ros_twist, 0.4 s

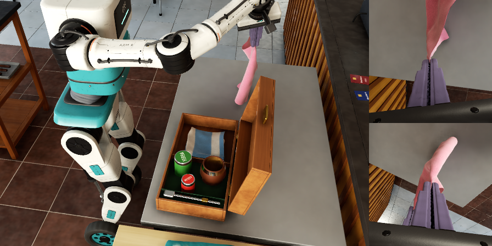R 578 19 318, 7 45 -89, -96 -20 -18, 2. L 587 207 259, 13 -4 -99, -98 -16 -12, 2. Base. Camera 451 -1074 973, -7 72 -69, 99 10 0

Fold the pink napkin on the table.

right_twist: {linear: {x: 0.002, y: -0.019, z: -0.051}, angular: {x: -0.13, y: -0.09, z: 0.33}}
right_gripper: {position: 0.004}
left_twist: {linear: {x: 0.026, y: 0.069, z: 0.060}, angular: {x: 0.47, y: 0.25, z: -0.47}}
left_gripper: {position: 0.000}
cmd_vel: {linear: {x: 0.000, y: 0.000}, angular: {z: 0.000}}
